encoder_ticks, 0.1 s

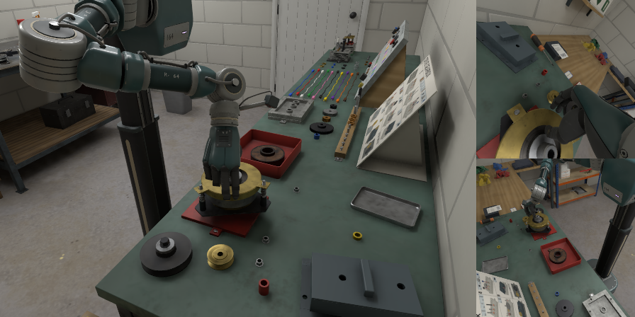R joints 72 68 -97 117 46 -91 125, 449 -326 115, -3 8 -100, 36 -93 -8, 33, tips 15 21 125, 24 69 126, 6 69 126, -10 40 66, -22 39 60. Torso joints 826. Base. Camera 713 -848 534, -37 78 -51, 91 42 -2
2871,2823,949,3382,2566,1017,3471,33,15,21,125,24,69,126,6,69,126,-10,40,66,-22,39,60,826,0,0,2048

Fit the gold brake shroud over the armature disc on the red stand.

2916,2882,944,3416,2543,1088,3294,26,15,25,124,24,66,126,6,67,126,-10,40,65,-21,39,60,827,0,0,2048
